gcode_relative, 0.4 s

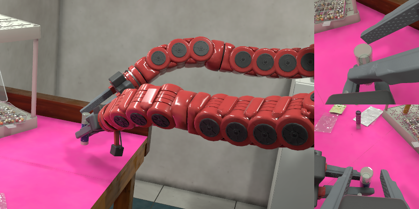R 835 -29 127, 63 48 -62, 60 -80 0, 46. L 840 -28 73, 64 -51 -58, -63 -78 0, 20. Camera 381 1187 599, 21 -93 -31, -96 -25 11

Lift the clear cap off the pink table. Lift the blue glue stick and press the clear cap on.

T1 G91 G1 X-24.8 Y-22.7 Z26.5 A0.2 B-0.4 C0.5 S46.4
T2 G91 G1 X-0.4 Y0.3 Z-13.6 A0.0 B0.0 C0.0 S0.0
